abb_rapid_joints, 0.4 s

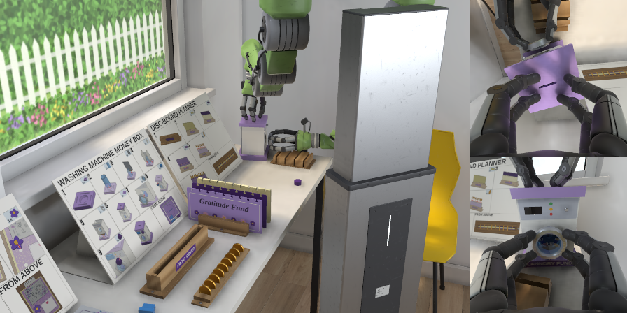R joints 6 16 5 34 127 -79 -14, 581 -22 66, 53 85 -4, 85 -53 0, 39, tips 18 -26 145, 18 28 146, -18 29 146, -18 -27 145. L joints -16 41 9 54 132 131 96, 622 45 161, 0 1 -100, -62 79 1, 34, tips 18 30 145, 18 -20 144, -18 -21 144, -18 22 144. Torso joints 778. Base. Camera -1208 865 812, 86 -35 -38, -38 -92 -1
T_ROB_R: MoveAbsJ [5.7,16.1,4.7,34.4,126.5,-79.4,-14.2], vmax, fine, tool0;
T_ROB_R: g_MoveTo 38.6;
T_ROB_R: Set_thumb [18.3,-26.2,145.3];
T_ROB_R: Set_index [18.4,28.3,145.6];
T_ROB_R: Set_middle [-18.4,28.9,145.9];
T_ROB_R: Set_ring [-18.4,-27.2,145.5];
T_ROB_L: MoveAbsJ [-15.9,40.9,8.6,54.1,132.1,130.8,96.5], vmax, fine, tool0;
T_ROB_L: g_MoveTo 33.9;
T_ROB_L: Set_thumb [18.4,29.8,145.1];
T_ROB_L: Set_index [18.4,-20.2,144.2];
T_ROB_L: Set_middle [-18.4,-20.6,144.3];
T_ROB_L: Set_ring [-18.4,21.7,144.4];
Set_torso [778.1];
Set_base [0.0,0.0,0.0];

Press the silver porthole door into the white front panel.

T_ROB_R: MoveAbsJ [5.7,16.7,4.5,33.9,126.5,-79.4,-14.2], vmax, fine, tool0;
T_ROB_R: g_MoveTo 23.6;
T_ROB_R: Set_thumb [17.4,6.0,130.3];
T_ROB_R: Set_index [20.4,-19.7,119.6];
T_ROB_R: Set_middle [-16.4,-19.3,119.9];
T_ROB_R: Set_ring [-16.4,18.8,121.4];
T_ROB_L: MoveAbsJ [-15.8,40.0,7.4,54.8,134.3,127.8,98.5], vmax, fine, tool0;
T_ROB_L: g_MoveTo 42.2;
T_ROB_L: Set_thumb [18.4,28.8,146.1];
T_ROB_L: Set_index [18.4,-29.3,146.5];
T_ROB_L: Set_middle [-18.4,-28.8,146.4];
T_ROB_L: Set_ring [-18.4,29.4,146.9];
Set_torso [777.2];
